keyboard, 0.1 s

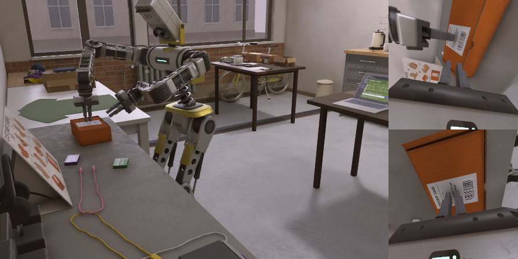R -541 468 1623, -2 100 -2, 87 3 49, 9. L -430 441 1628, -76 48 -43, 42 88 24, 13. Base. Camera 563, -1 31 95, 100 2 0

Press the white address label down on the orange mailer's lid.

R> f4 L> d10 r6 s17 i2 l4
